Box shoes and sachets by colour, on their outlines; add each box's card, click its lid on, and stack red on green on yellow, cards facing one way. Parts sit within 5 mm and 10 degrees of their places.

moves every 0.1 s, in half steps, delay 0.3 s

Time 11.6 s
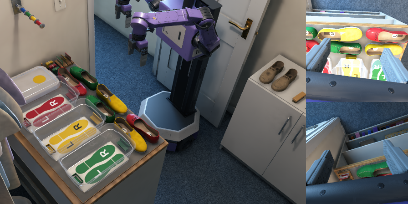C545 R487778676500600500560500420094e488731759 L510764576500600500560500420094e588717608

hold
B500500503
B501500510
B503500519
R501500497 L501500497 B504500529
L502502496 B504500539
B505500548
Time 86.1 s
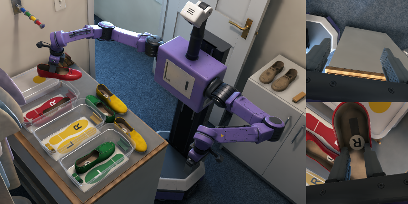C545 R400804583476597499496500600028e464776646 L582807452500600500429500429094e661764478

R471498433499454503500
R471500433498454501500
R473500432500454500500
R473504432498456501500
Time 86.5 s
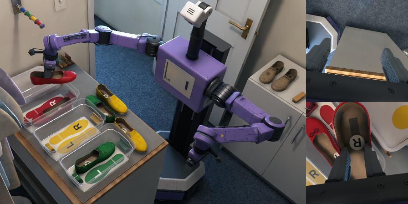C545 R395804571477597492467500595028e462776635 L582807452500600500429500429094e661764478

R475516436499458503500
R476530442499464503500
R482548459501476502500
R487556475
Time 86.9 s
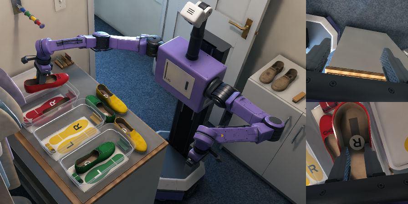C545 R390805559481597485442501581028e461775621 L582807452500600500429500429094e661764478

R494544490
hold
R500504500
hold
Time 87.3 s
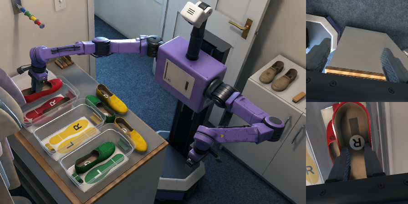C545 R386813551483597482429500570028e462775609 L582807452500600500429500429094e661764478

hold
hold
hold
R501518502
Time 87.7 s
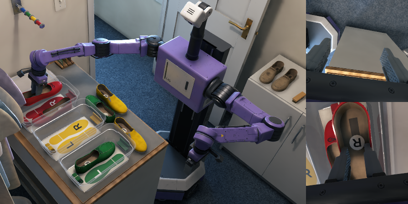C545 R386815551483597482429500570028e462776609 L582807452500600500429500429094e661764478

R503542501e499526506
R503570501e499542510
R500584500e500542507
R500584500
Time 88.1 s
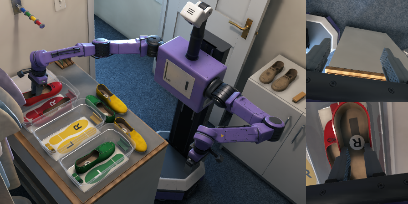C545 R386817551483597482429500570028e462777609 L582807452500600500429500429094e661764478

R501574502
R501556502
R501540502
hold
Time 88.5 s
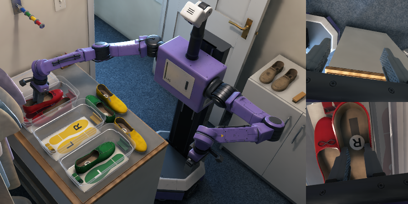C545 R386832550483597482429500570028e462784611 L582807452500600500429500429094e661764478

R502508499
hold
hold
hold
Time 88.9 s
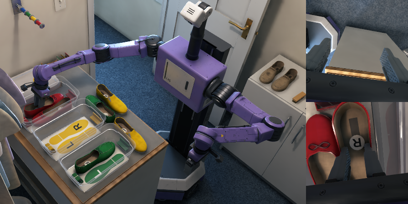C545 R386839551483597482429500570028e463787611 L582807452500600500429500429094e661764478

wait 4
R499500503
R499504503
hold
R500502500501500502490
R500498500501500502490
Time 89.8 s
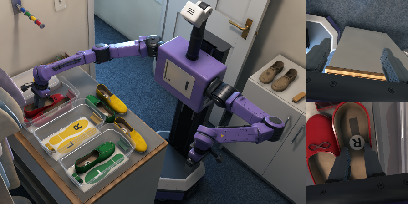C545 R386839551483597482429500570028e463787611 L582807452500600500429500429094e661764478

R501498502500500500493
R501498502500500500494
R500494500
R500474500
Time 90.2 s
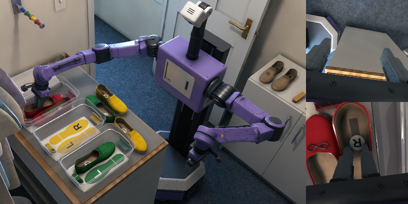C545 R386839551482597483429499570018e463787611 L582807452500600500429500429094e661764478

R500446500
R505420504500510500500
R511406510500520500500e493474516
R519402516500532500500
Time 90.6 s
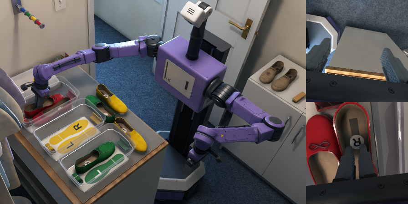C545 R386837551482597483429499570012e462787612 L582807452500600500429500429094e661764478

R530404519500538500500
R547414516500542500500
R567430510502544499500
R585452504502546499500
